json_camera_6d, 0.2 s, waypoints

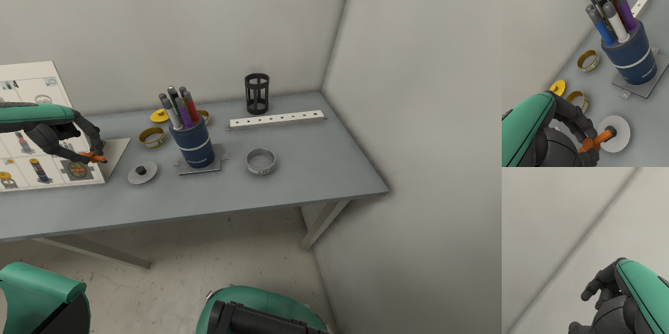R 159 -396 -76, 17 7 98, 16 -99 4, 17, tips 15 24 124, 15 70 126, 6 43 74, -10 40 66, -22 39 60. L -338 -29 357, 5 63 78, -32 75 -58, 10, tips 15 -33 124, 24 -56 125, 6 -60 125, -10 -43 56, -22 -42 51. Base. Head 13 38. Camera 389, -5 -62 -78
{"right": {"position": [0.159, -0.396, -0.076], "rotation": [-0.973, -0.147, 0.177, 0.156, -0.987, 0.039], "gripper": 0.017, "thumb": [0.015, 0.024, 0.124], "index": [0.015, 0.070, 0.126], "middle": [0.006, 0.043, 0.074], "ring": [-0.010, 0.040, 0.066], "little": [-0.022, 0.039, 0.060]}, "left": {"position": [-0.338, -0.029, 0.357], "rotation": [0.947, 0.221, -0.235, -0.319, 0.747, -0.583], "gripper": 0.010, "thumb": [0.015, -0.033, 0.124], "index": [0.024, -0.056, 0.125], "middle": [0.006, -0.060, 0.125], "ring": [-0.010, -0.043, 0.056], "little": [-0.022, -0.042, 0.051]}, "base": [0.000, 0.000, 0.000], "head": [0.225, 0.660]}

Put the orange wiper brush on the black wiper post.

{"right": {"position": [0.160, -0.396, -0.076], "rotation": [-0.973, -0.147, 0.177, 0.156, -0.987, 0.039], "gripper": 0.018, "thumb": [0.015, 0.024, 0.124], "index": [0.015, 0.070, 0.125], "middle": [0.006, 0.043, 0.074], "ring": [-0.010, 0.040, 0.066], "little": [-0.021, 0.039, 0.060]}, "left": {"position": [-0.301, -0.069, 0.342], "rotation": [0.972, 0.150, -0.179, -0.229, 0.764, -0.604], "gripper": 0.000, "thumb": [0.016, -0.045, 0.120], "index": [0.023, -0.050, 0.123], "middle": [0.006, -0.054, 0.122], "ring": [-0.010, -0.043, 0.056], "little": [-0.021, -0.041, 0.051]}, "base": [0.000, 0.000, 0.000], "head": [0.225, 0.659]}
